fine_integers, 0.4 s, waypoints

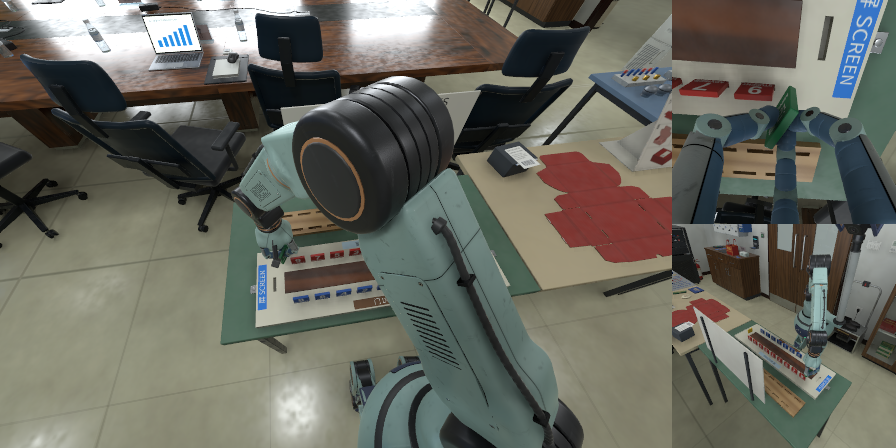R 373 337 86, -1 -2 -100, 36 93 -2, 3, tips 0 -13 145, 6 5 144, -5 5 144. Base. Camera 43 205 719, 55 -4 -83, -7 -100 0
37350,33696,8556,-5814,-30856,354,257,0,-1275,14540,556,530,14370,-511,540,14398,0,0,0

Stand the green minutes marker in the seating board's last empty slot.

31490,37615,7421,761,-31444,360,1614,0,941,13189,-1649,-977,12471,1756,-980,12502,3,0,0
